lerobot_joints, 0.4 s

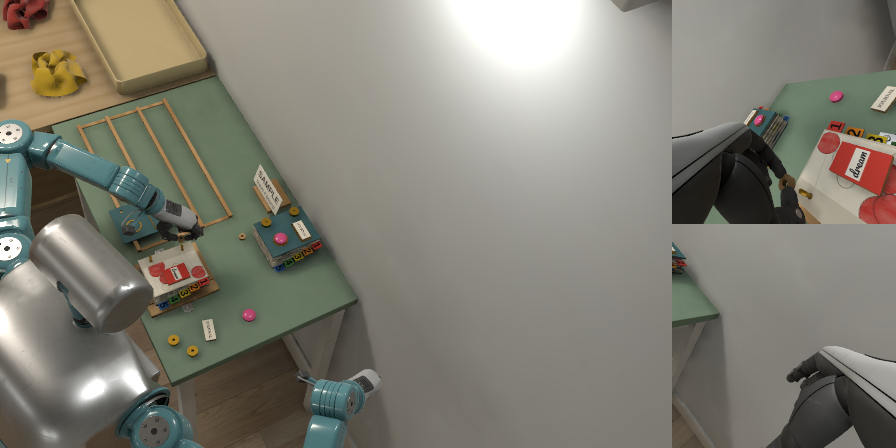R joints 120 93 -88 125 -103 75 -142, 468 -413 175, 0 0 -100, 100 -9 0, 72, tips 15 -12 123, 16 106 124, 6 44 74. L joints 104 63 -88 133 71 -59 35, 469 167 99, 0 0 -100, -77 64 0, 5, tips 18 -32 106, 18 -60 108, 6 -44 69. Torso joints 172. Base. Camera -103 -664 1665, 47 33 -82, 70 -70 12
{"right_j1.pos": 120.4, "right_j2.pos": 93.3, "right_j3.pos": -87.5, "right_j4.pos": 125.5, "right_j5.pos": -102.8, "right_j6.pos": 75.3, "right_j7.pos": -141.7, "right_grip.pos": 75, "right_thumb_x.pos": 15.1, "right_thumb_y.pos": -12.3, "right_thumb_z.pos": 123.0, "right_index_x.pos": 15.5, "right_index_y.pos": 105.5, "right_index_z.pos": 123.8, "right_middle_x.pos": 6.1, "right_middle_y.pos": 43.6, "right_middle_z.pos": 74.3, "left_j1.pos": 104.4, "left_j2.pos": 63.1, "left_j3.pos": -88.2, "left_j4.pos": 132.5, "left_j5.pos": 70.6, "left_j6.pos": -59.3, "left_j7.pos": 34.9, "left_grip.pos": 5, "left_thumb_x.pos": 17.7, "left_thumb_y.pos": -32.1, "left_thumb_z.pos": 106.4, "left_index_x.pos": 18.0, "left_index_y.pos": -60.5, "left_index_z.pos": 108.0, "left_middle_x.pos": 6.4, "left_middle_y.pos": -43.7, "left_middle_z.pos": 69.0, "t1.pos": 172.1, "forward.pos": 0.0, "left.pos": 0.0, "turn_left.pos": 0.0}

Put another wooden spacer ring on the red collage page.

{"right_j1.pos": 120.4, "right_j2.pos": 93.4, "right_j3.pos": -87.5, "right_j4.pos": 125.5, "right_j5.pos": -102.8, "right_j6.pos": 75.3, "right_j7.pos": -141.7, "right_grip.pos": 74, "right_thumb_x.pos": 15.0, "right_thumb_y.pos": -12.0, "right_thumb_z.pos": 123.1, "right_index_x.pos": 15.7, "right_index_y.pos": 105.6, "right_index_z.pos": 124.2, "right_middle_x.pos": 6.2, "right_middle_y.pos": 43.6, "right_middle_z.pos": 74.1, "left_j1.pos": 102.2, "left_j2.pos": 63.0, "left_j3.pos": -89.1, "left_j4.pos": 132.5, "left_j5.pos": 67.7, "left_j6.pos": -58.0, "left_j7.pos": 35.4, "left_grip.pos": 4, "left_thumb_x.pos": 17.6, "left_thumb_y.pos": -32.5, "left_thumb_z.pos": 105.5, "left_index_x.pos": 18.2, "left_index_y.pos": -58.6, "left_index_z.pos": 106.6, "left_middle_x.pos": 6.3, "left_middle_y.pos": -43.7, "left_middle_z.pos": 69.7, "t1.pos": 172.1, "forward.pos": 0.0, "left.pos": 0.1, "turn_left.pos": 0.0}
